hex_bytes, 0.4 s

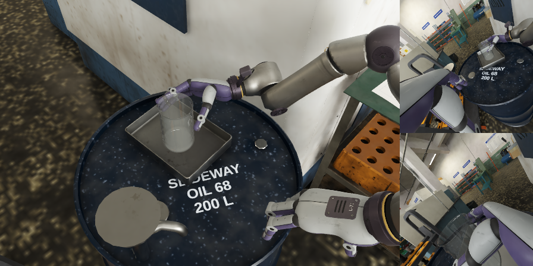R -60 709 621, -63 25 -73, -76 0 65, 106, tips 16 -12 135, 28 115 137, 6 116 138, -18 116 134. L 178 575 241, 0 100 0, 90 0 -44, 106, tips 17 12 136, 28 -115 137, 6 -116 138, -18 -116 134. Camera 822, -1 79 62, 100 1 0

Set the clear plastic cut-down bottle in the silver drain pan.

9E680B477800800800000800800800800800800800800800800800800800800800800800800000800800800800800800800800800800800800
